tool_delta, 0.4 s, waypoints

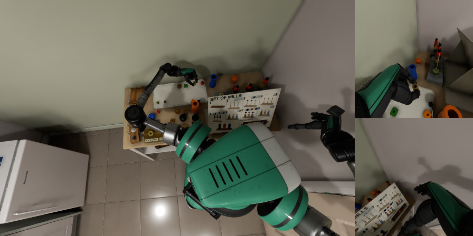R 432 631 216, -32 84 44, 90 13 42, 96, tips 15 -12 123, 21 106 124, 4 106 125, -13 107 122, -28 104 102. L 29 897 592, 41 84 -35, -73 8 -68, 5, tips 15 -31 124, 16 -59 126, 7 -44 68, -10 -41 61, -22 -40 55. Base. Camera 1070, -9 93 36, 100 9 0

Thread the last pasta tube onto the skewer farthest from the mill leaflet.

R500500500t500500500 L583437518493494507495t500495499i500503499m500500500r500500500l500500500 B500500500
